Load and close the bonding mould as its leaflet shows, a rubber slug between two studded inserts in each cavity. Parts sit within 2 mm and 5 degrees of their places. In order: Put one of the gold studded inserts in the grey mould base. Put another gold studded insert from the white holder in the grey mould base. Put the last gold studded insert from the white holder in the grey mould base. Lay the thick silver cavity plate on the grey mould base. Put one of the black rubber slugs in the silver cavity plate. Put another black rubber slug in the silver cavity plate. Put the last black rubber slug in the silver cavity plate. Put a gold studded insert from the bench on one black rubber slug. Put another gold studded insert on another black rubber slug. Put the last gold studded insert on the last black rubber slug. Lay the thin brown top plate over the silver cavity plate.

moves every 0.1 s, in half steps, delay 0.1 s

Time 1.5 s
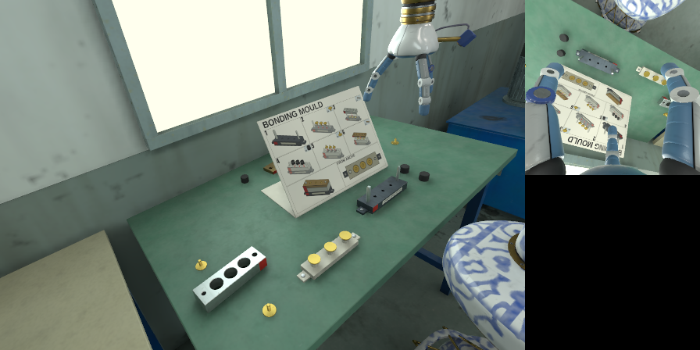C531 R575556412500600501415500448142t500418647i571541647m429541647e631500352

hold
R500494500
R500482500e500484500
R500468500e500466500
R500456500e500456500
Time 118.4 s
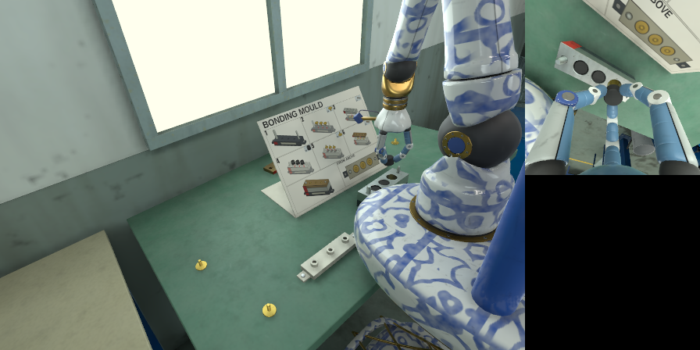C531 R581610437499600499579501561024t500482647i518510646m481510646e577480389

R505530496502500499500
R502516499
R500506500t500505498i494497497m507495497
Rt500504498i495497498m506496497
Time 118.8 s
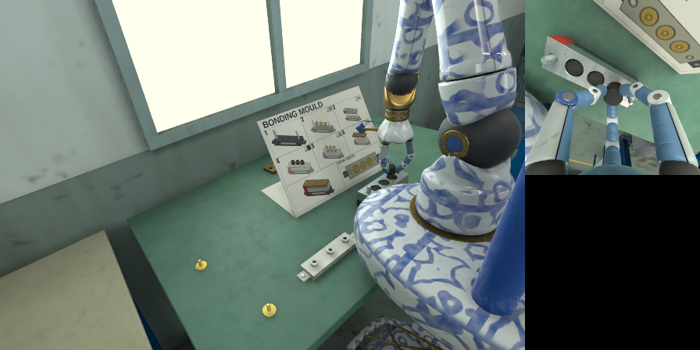C531 R582616436500600500579500561024t500482647i518510646m481510646e575483396

hold
R500500500
hold
hold
hold
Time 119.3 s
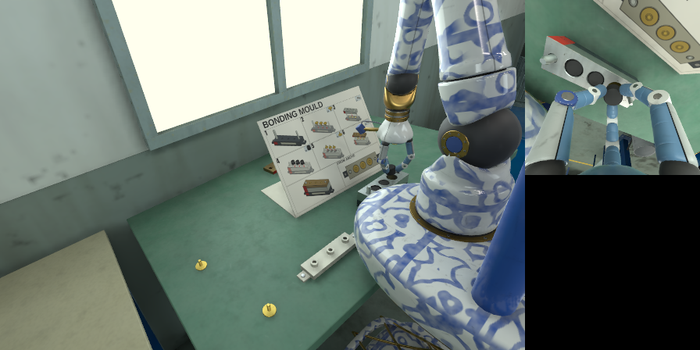C531 R582617437500600500579500561025t500481647i518510646m481510646e575483396

R503500500
R507500502
R507502502
R504506502
R503510500
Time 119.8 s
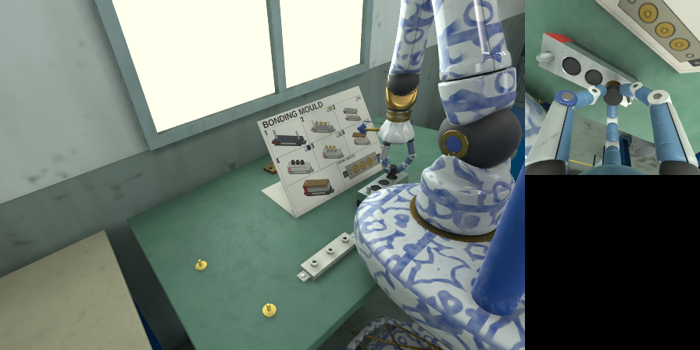C531 R583617437500600500579500561025t500481647i518510646m481510646e576483397

R500512500
R500512500
R500510500
R500510500
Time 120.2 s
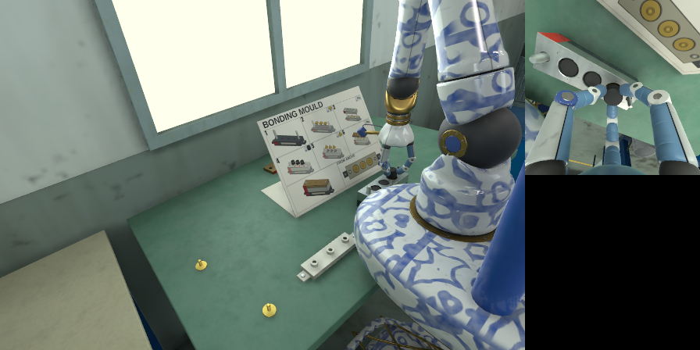C531 R584620437500600500579500561025t500481647i518510646m481510646e575485399

R500510500
R500508500
R500504500
hold
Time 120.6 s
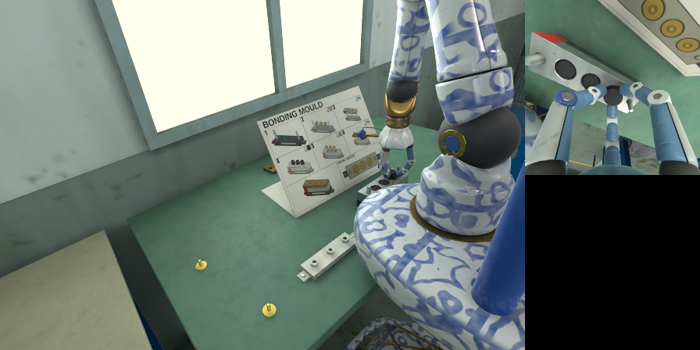C531 R583622437500600500579500561025t500482646i518510646m481510646e575486402

hold
R500500500t500503499i497498499m503498499
R500502500t500501500i499500500m501500500
Rt500499500i501500500m499500500
Rt500498500i501501500m499501500
Rt500498500i502501500m498501500
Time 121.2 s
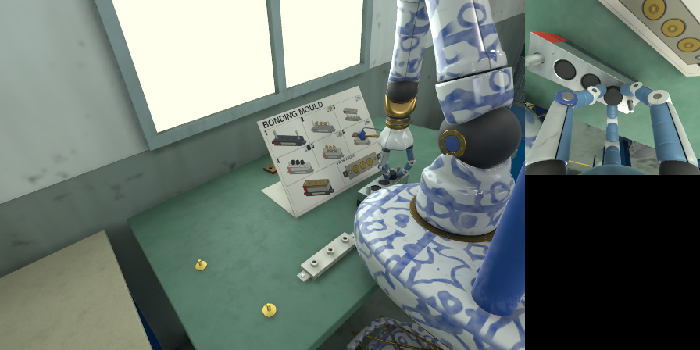C531 R583622437500600500579500561027t500481647i519511647m480511647e575486402

Rt500497500i503501500
R500498500i501501500
R500484500t500496500i502501500m499501500
R501464502i501501500
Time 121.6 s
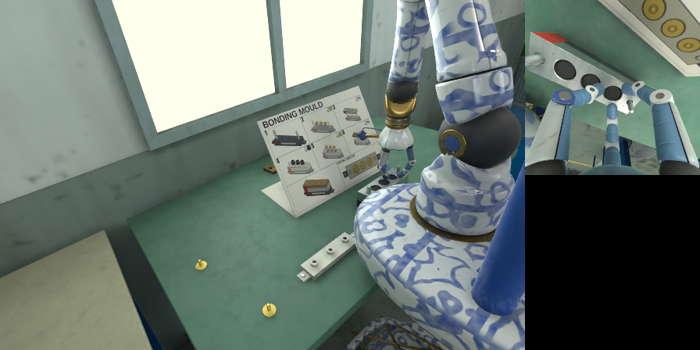C531 R583622437500600500579500561032t500477647i521512647m478512647e575486402

R507446512
R512436529
R524442553
R535452577
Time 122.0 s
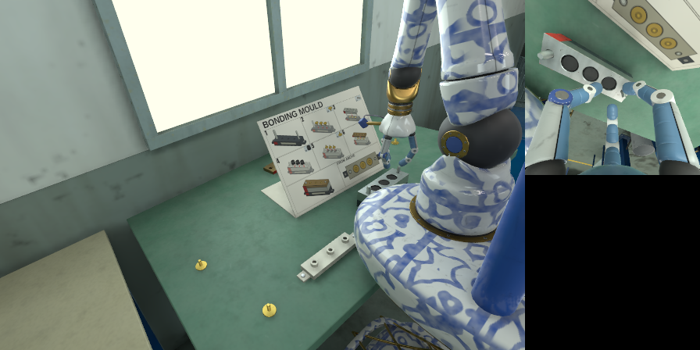C531 R585611440500600500579500561035t500474647i522513647m478513647e577482393

R544466598
R547480608
R551492613
R551500613
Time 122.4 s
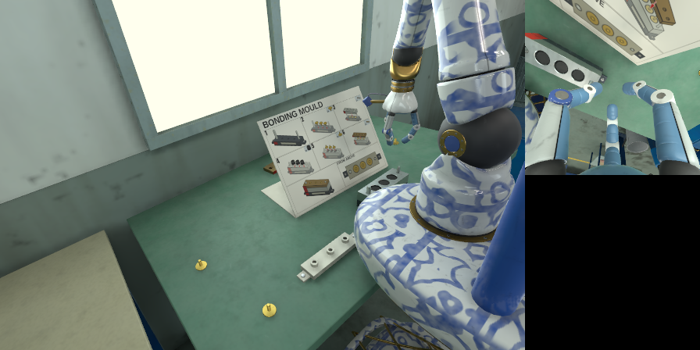C531 R593603459500600499579501561035t500474647i522513647m478513647e577485402

R551504613
R552506614
R552508614
R549512614
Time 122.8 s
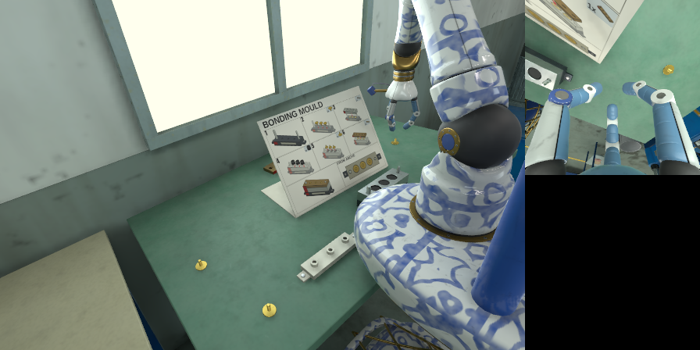C531 R604604483500600499579501561035t500474647i522513647m478513647e580497419

R548522610
R549534607
R543548593
R534562575
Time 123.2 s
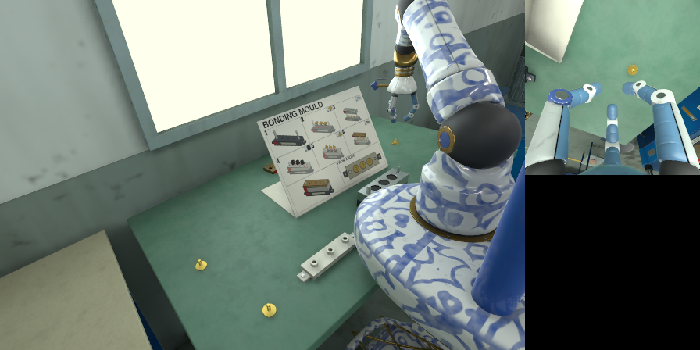C531 R615608507500600498579501561035t500474647i522513647m478513647e588517436

R521566550
R511562527
R504546512
R501532504
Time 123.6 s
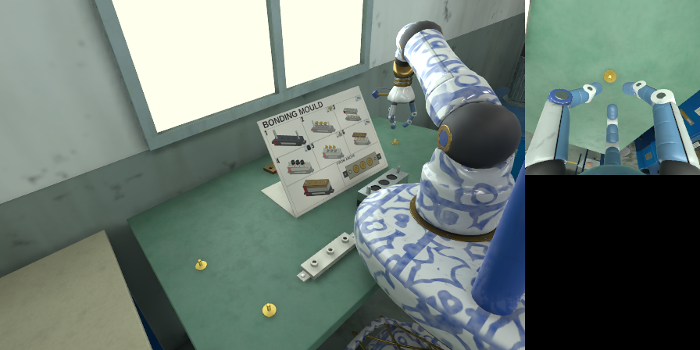C531 R620621518500600499579501561035t500474647i522513647m478513647e595536444

R500518500
hold
R500502500
hold
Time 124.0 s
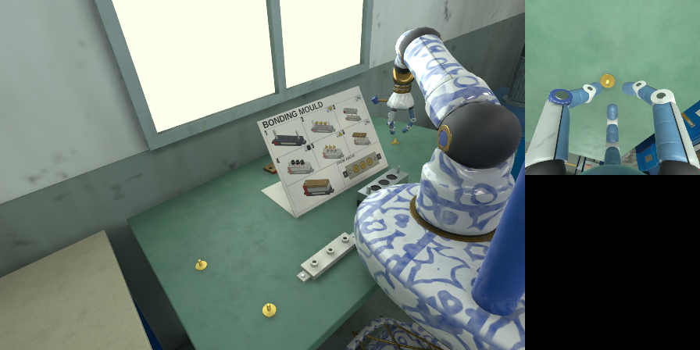C531 R620625518500600500579500561035t500474647i522513647m478513647e595538445

hold
hold
R497502492
R493508488
R493518488
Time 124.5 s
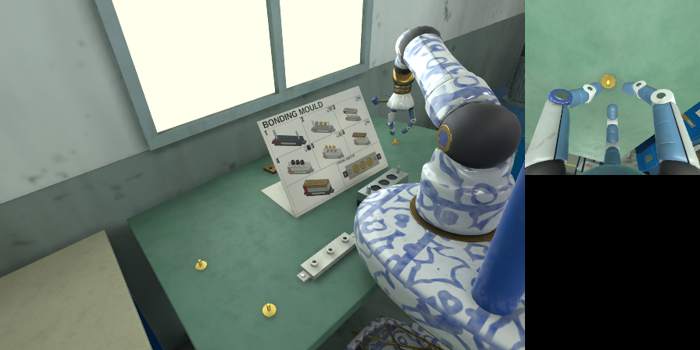C531 R620626518500600500579500561035t500474647i522513647m478513647e595538445

R495530491
R499532496500502500500
R500528497
R500518500
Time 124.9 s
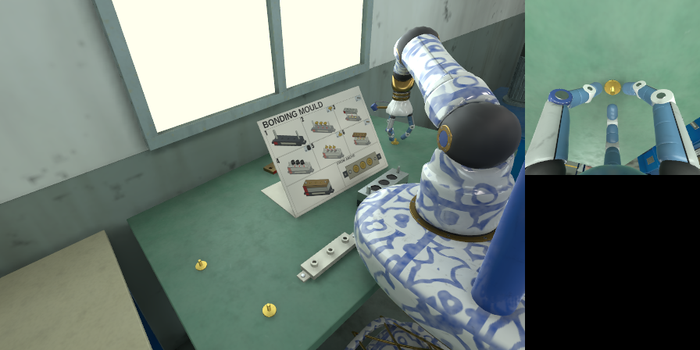C531 R619632516500600500580500560035t500474647i522513647m478513647e593538445

R500512500
hold
hold
R500500500
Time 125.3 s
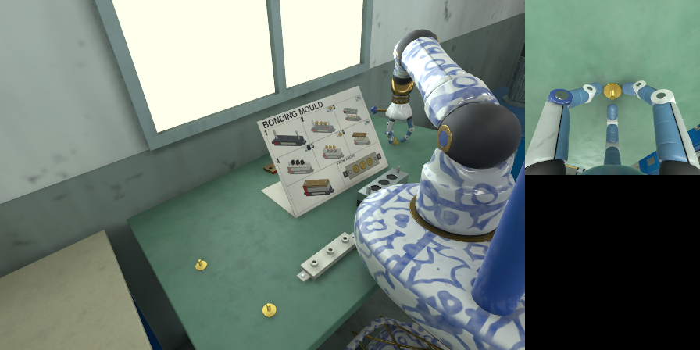C531 R619634516500600500580500560035t500474647i522513647m478513647e594539446

hold
Rt500504500i497499500m503498500
Rt500506500i496498500m505497500
Rt500506500i496497500m505497500
Rt500506500i496497500m506497500
Rt500506500i496497500m506497500
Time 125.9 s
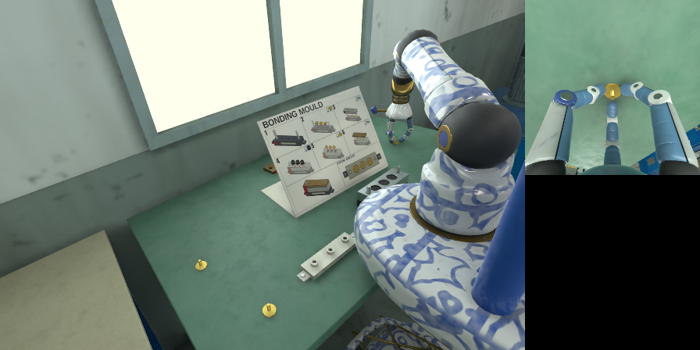C531 R619634516500600500580500560025t500481647i518510647m482510647e594540446

Rt500506500i495498500m506497500
Rt500506500i495498500m506497500
Rt500505500i495497500m505497500
Ri495497500
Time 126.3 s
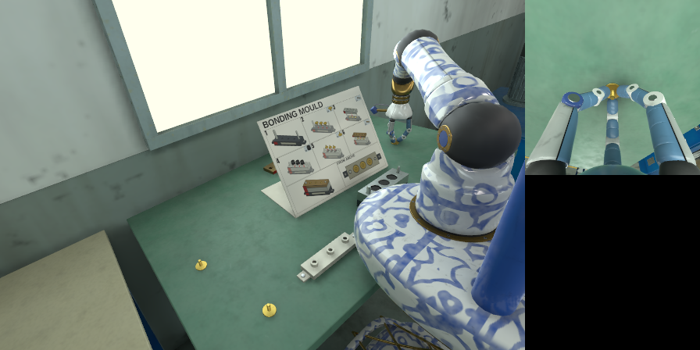C531 R619634516500600500580500560011t500488647i513508647m489506647e594540446

Rt500502499i498499499m503498498
Rt500506498i494497497m507496496
Rt500506497i494496496m508496496
Rm506497497
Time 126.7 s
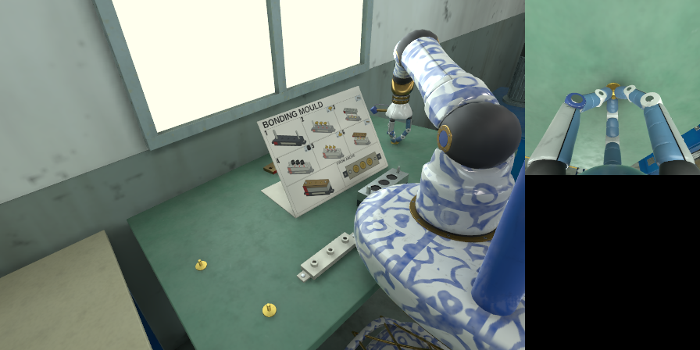C531 R619634516500600500580500560004t500491647i510506646m492505646e594540446

Rt500504498i496497497
Rt500503499i496498498m504497498
hold
Rt500504498i495497498m505497498
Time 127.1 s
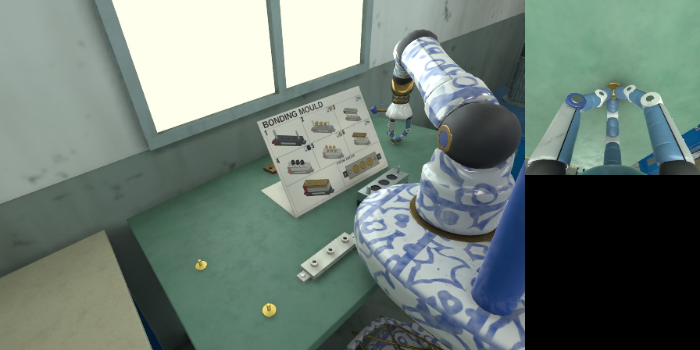C531 R619634516500600500580500560004t500491647i510506646m492505647e594540446

R500496500t500503498i496498498
R500482500m504498497
R499462496i497498499m504498498
R494434487i497498498
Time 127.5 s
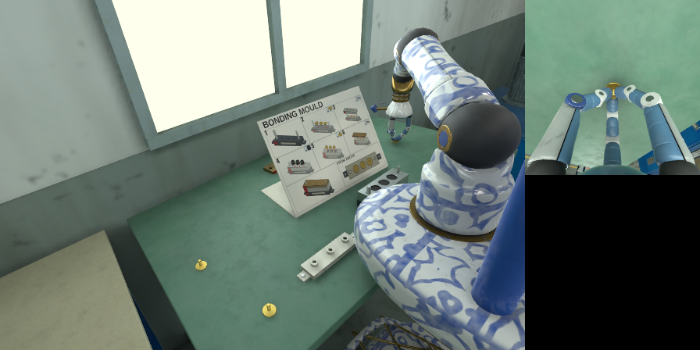C531 R619632516500600500580500560004t500491646i510506646m492505647e594539445

R487412474t500505498i494497497m506497497
R478406449i493496496m507496496
R469414428
R459430410i494497497
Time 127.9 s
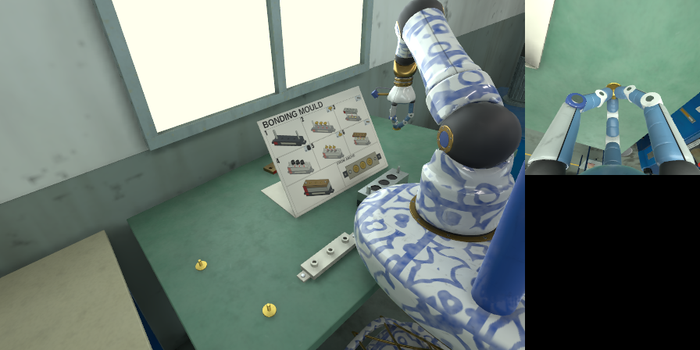C531 R616614508500600501580499560004t500492646i510506646m492505647e590522439

R455446398t500504498i495497498m506497497
R453462392m505497497
R452474388t500503498i496498498
R452482388m504498498
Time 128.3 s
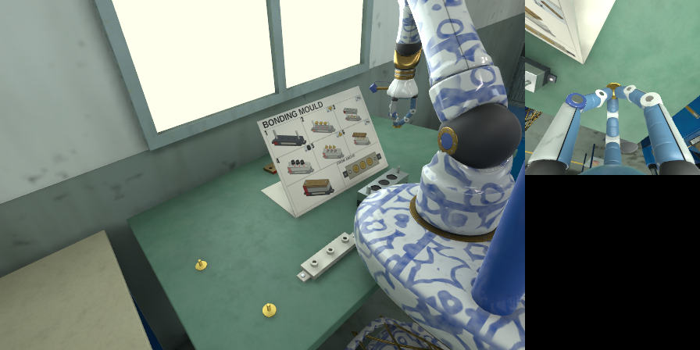C531 R606604487500600502580499560004t500492646i510506646m492505647e582500423

R448484386t500503499
R450486384t500504498i494497497m505497497
R450492384t500506497i493496496m507496496
R451504386t500505497
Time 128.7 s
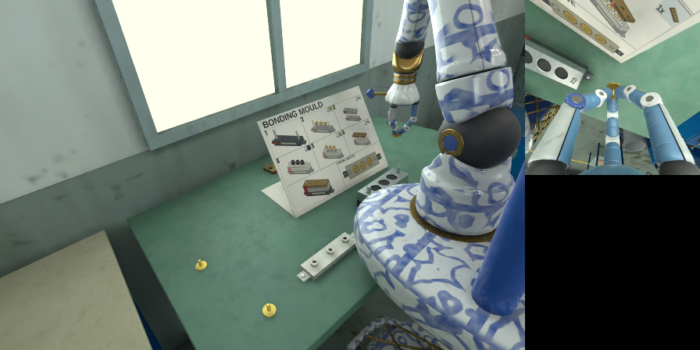C531 R596601462500600501580499560004t500492646i510506646m492505646e578486404

R453516392i494497497m506497497
R461532411i493496497m507496497
R470548432t500506497i492495495m508496495
R481556456t500507497i491495495m509495495
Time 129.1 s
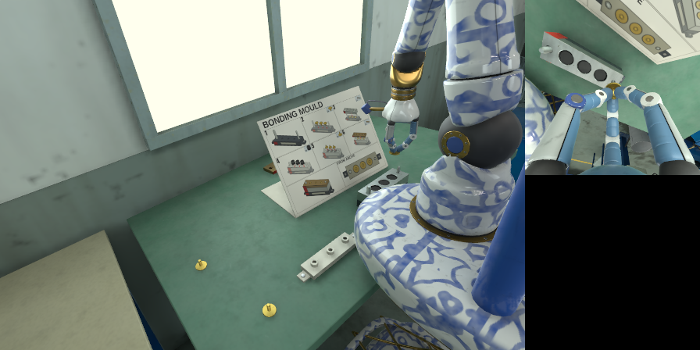C531 R586606441500600501580499560003t500492646i510506646m493505647e579480389

R490554475
R496544488m508496495
R499530496t501506497i493496496
R502514499t501505498i494497497m507497497
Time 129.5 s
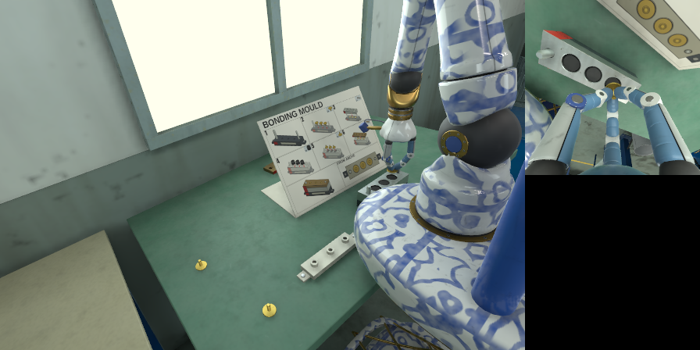C531 R584616436500600500580500560003t500492646i510506646m493504646e576483396

R500506500t501504498m506497497
Ri494497497
Ri495497498m505497497
Rt501503498i496498498m505498497
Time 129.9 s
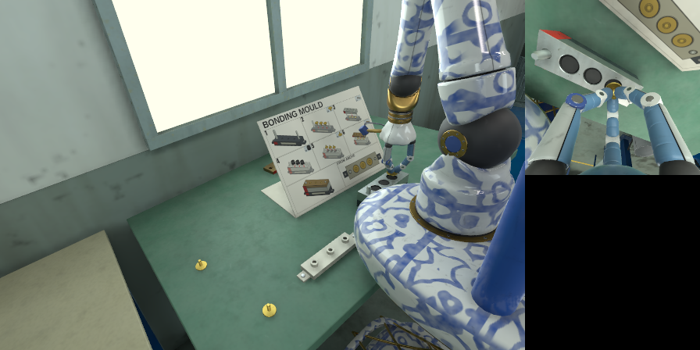C531 R584618436500600500580500560004t500492646i510506646m492505647e576484398

Rm504498498
Rt501502499i496498498
Rt501504498i493496497m506497497
Rt501506497i492495495m508496495
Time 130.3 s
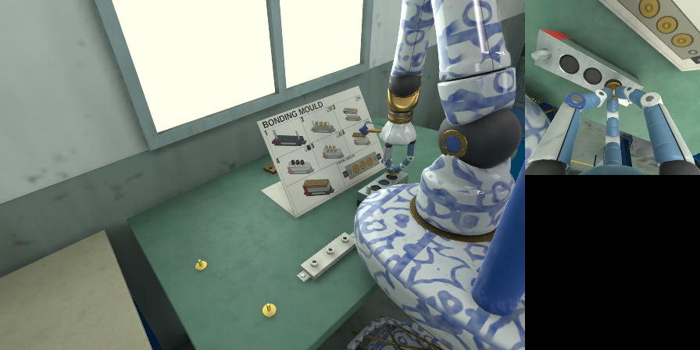C531 R584618436500600500580500560004t500491646i510506646m492505647e576484398

R502502499
R502506499i493496496m507496496
R502508499t501506497i492496496m508496496
R500510500t501507497i490495495m509495495
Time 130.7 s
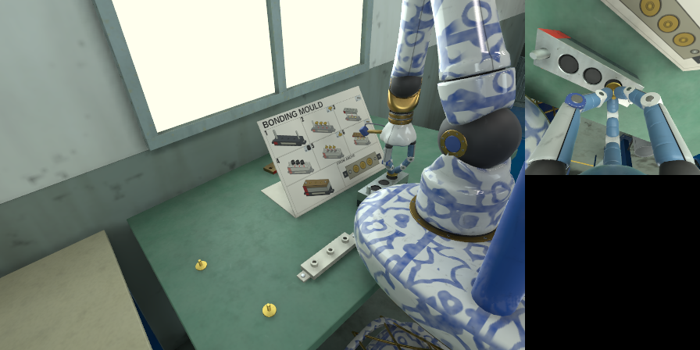C531 R585619436500600500580500560003t500492646i510506646m493504646e576484398

R500510500m510495495
R500508500t501507497
R500508500t501506497i492495496m509496496
R500510500t501505497i493496496m507497496
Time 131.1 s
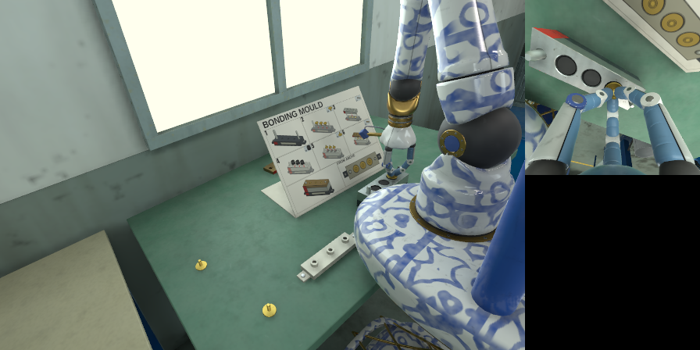C531 R585621436500600500580500560003t500492646i510506646m493505647e576485401

Rt501503498i495497497m505498497
Rt501502499i496498498m503498498
Rt501503499m504498498
Rt501505497i492496496m507497496
Rt500504498i494497497m506497497
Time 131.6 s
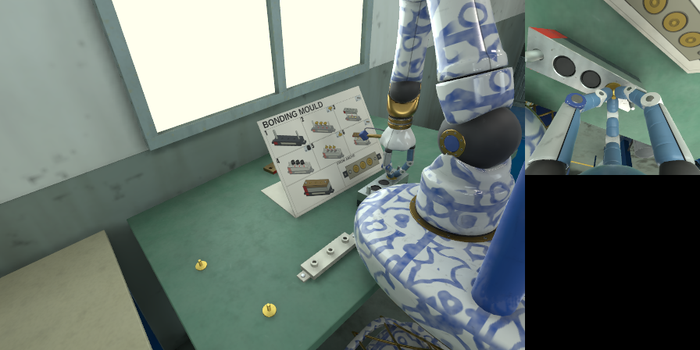C531 R585622436500600500580500560003t500492646i510506646m493505646e576486402

R500502500t500501499i498499499m502499499
Rt500499500i501500500m499500500
R500502500t500498500i501501500m498501500
Rt500498500i502501500m498501500
Rt500497500i502501500m498502500
Rt500494500i505503500m494503500
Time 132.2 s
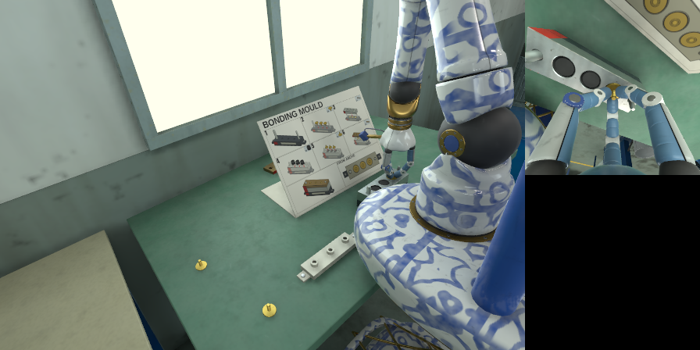C531 R585622436500600500580500560008t500489646i512507646m491505646e576486402

R500498500t500497500i502501500m497502500
R499484498t500493500i506503500m493504500
R495466497t500490500i509505500m491505500
R475456491i507504500
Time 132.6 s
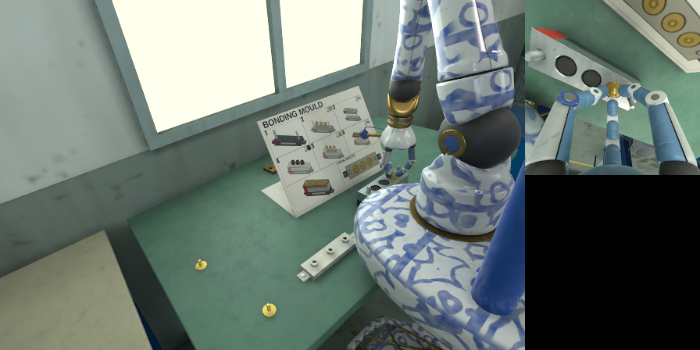C531 R584620436500600500580500560021t500482646i517510646m485509646e576485401

R449456484499498498500
R421456474499496498500t500498500i501501500
R402460466500496500500
R395466461498494501500
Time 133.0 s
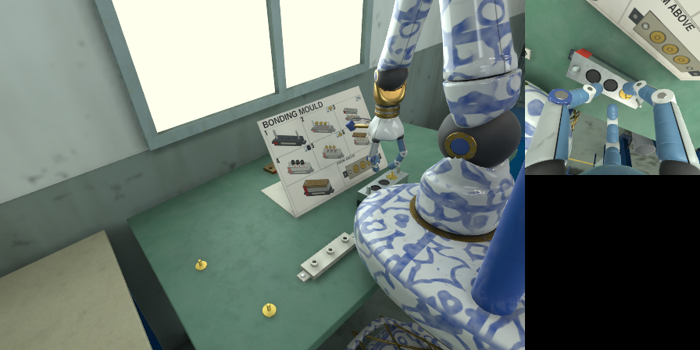C531 R571610432500600501579499562035t500475646i522513646m479512646e574480388

R391470456498494501500
R392478447500494500500
R396484436498492501500
R402490427498492501500
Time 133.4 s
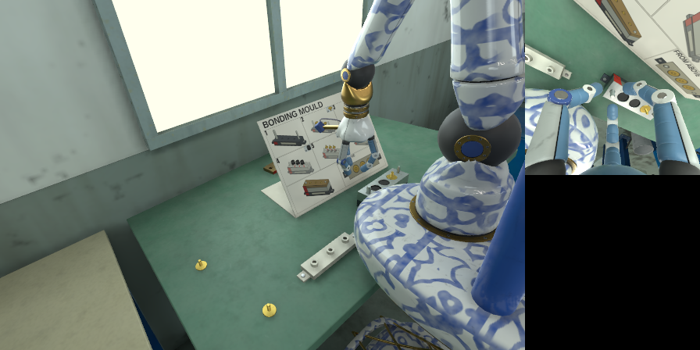C531 R548605421501600501576499565035t500475646i522513646m478512646e574478378

R408496419498492501500
R415504412498492501500
R419508406498492501500
R426510406498492501500
